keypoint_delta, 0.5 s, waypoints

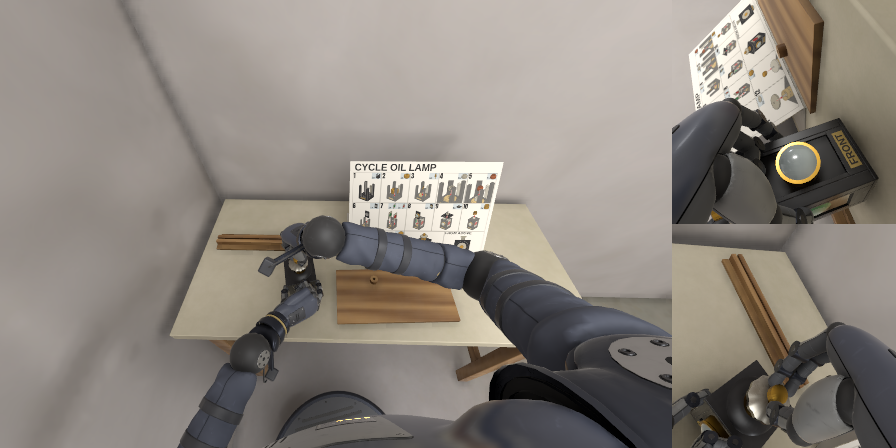R -95 548 334, -1 100 0, -57 0 82, 10, tips 14 35 123, 24 60 125, 6 59 124, -10 42 56, -22 42 51. L -91 635 300, -17 45 88, -98 0 -19, 44, tips 14 -8 124, 14 -89 125, 6 -45 63, -10 -43 56, -22 -41 51. Camera 708, 0 78 63, 100 0 0

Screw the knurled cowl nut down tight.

R497498500486500505518500495t504517494i499491497m500494498r499500499l500500500 L500500500514500503486500498t502479498i502520499m500500500r500500500l500500500
